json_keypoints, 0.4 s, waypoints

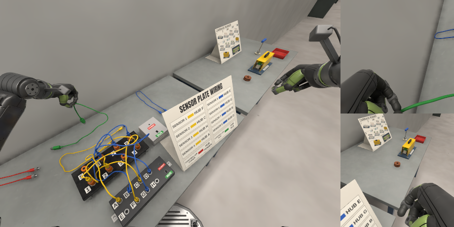R 467 -356 342, 30 36 -88, 77 -64 0, 11, tips 18 29 107, 17 66 108, 7 44 74, -10 40 66, -21 39 59. L 536 440 203, 8 8 -99, -100 0 -8, 0, tips 17 -36 107, 19 -49 108, 7 -44 66, -10 -42 59, -21 -40 54. Base. Head 0 48. Camera 101 0 619, 67 0 -74, 0 -100 0
{"right": {"points": [431.5, -399.4, 447.8, 455.4, -346.0, 341.9, 479.2, -365.7, 341.8], "thumb": [17.6, 28.8, 106.6], "index": [17.4, 65.7, 107.7], "middle": [6.5, 43.8, 74.1], "ring": [-9.6, 40.3, 65.6], "little": [-21.1, 39.0, 59.3]}, "left": {"points": [525.5, 430.2, 322.1, 525.5, 439.7, 202.0, 545.5, 439.7, 203.7], "thumb": [17.2, -36.5, 106.7], "index": [19.4, -49.3, 107.7], "middle": [6.7, -44.3, 66.2], "ring": [-10.1, -42.0, 58.9], "little": [-21.4, -40.3, 53.5]}, "base": [0.0, 0.0, 0.000], "head": [0.000, 0.839]}

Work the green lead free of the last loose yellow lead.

{"right": {"points": [431.4, -399.5, 447.8, 455.2, -346.0, 341.9, 479.3, -365.9, 341.8], "thumb": [17.6, 28.7, 106.6], "index": [17.9, 66.1, 107.4], "middle": [6.5, 43.9, 74.3], "ring": [-9.6, 40.4, 65.1], "little": [-20.8, 38.9, 59.4]}, "left": {"points": [517.6, 458.3, 318.3, 512.0, 457.8, 198.0, 531.5, 463.4, 198.7], "thumb": [17.5, -40.2, 104.7], "index": [20.5, -45.9, 105.5], "middle": [6.6, -44.4, 66.4], "ring": [-10.3, -42.2, 58.9], "little": [-20.9, -40.2, 53.5]}, "base": [-0.1, 0.1, 0.000], "head": [-0.001, 0.837]}
